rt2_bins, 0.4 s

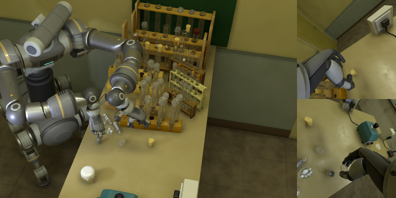R 657 55 122, -30 5 -95, 94 -15 -31, 19, tips 12 23 105, 20 54 106, 6 55 105, -8 35 50, -18 34 46. L 790 186 190, 0 0 -100, -53 -85 0, 25, tips 13 -13 91, 13 -66 91, 5 -36 62, -8 -34 56, -18 -32 50. Camera 1750 -446 1501, -58 41 -70, 55 83 3

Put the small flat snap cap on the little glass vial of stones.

0 126 129 126 120 129 128 243 128 128 128 128 128 128 128 128 128 128 128 128 128 128 128 128 128 128 128 128 128 176 128 128 128 128 128 128 128 128 128 128 128 128 128 128 128
